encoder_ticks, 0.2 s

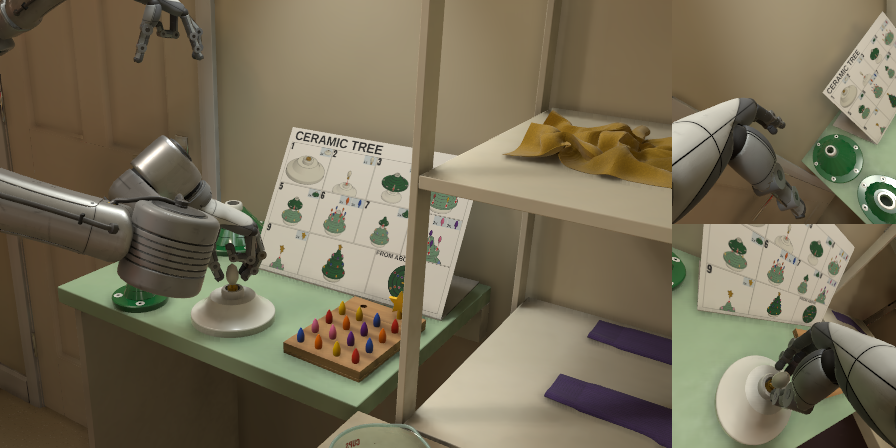R joints 60 46 -74 117 33 -91 99, 637 -132 91, -1 0 -100, 96 -27 -1, 27, tips 15 29 134, 26 72 136, 7 72 136, -11 43 71. L joints 76 59 -41 107 66 -97 56, 697 240 409, 0 0 -100, -100 0 0, 104, tips 9 10 133, 26 -112 135, 6 -113 135, -11 -44 72. Torso joints 822. Base. Camera 86 -1229 655, 54 76 -36, 82 -57 2
2734,2570,1211,3378,2425,1013,3175,27,15,29,134,26,72,136,7,72,136,-11,43,71,2912,2714,1580,3261,2797,949,2687,104,9,10,133,26,-112,135,6,-113,135,-11,-44,72,822,0,0,2048

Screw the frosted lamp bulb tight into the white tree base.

2735,2636,1195,3396,2431,1195,2998,28,14,28,134,26,72,135,7,72,136,-11,43,71,2913,2714,1580,3260,2798,948,2686,104,9,10,133,26,-112,135,6,-113,135,-11,-44,72,821,0,0,2048
